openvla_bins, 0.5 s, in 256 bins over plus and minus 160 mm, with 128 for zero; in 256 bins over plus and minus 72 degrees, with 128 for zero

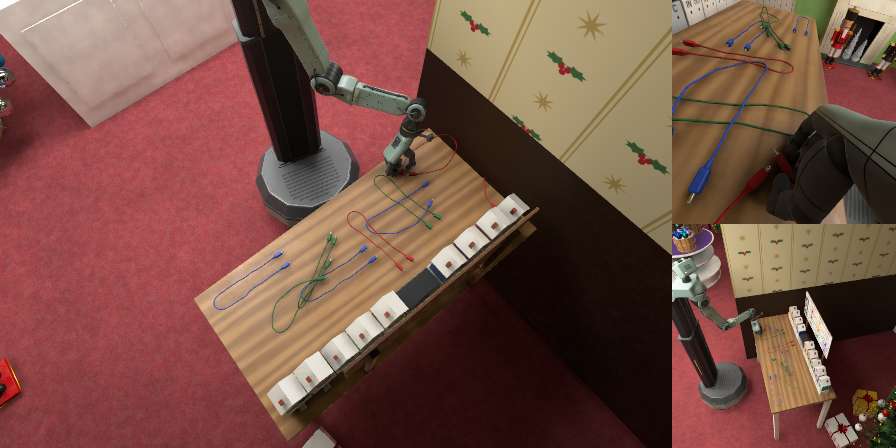R 264 -206 1679, 34 56 76, -88 48 4, 12, tips 22 34 129, 23 78 130, 8 52 89, -13 49 79. Base. Camera 1485, -4 -38 -92

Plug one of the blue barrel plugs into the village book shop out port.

125 113 108 129 124 121 23 128 130 128 128 126 128 127 129 128 128 128 128 128 128 128
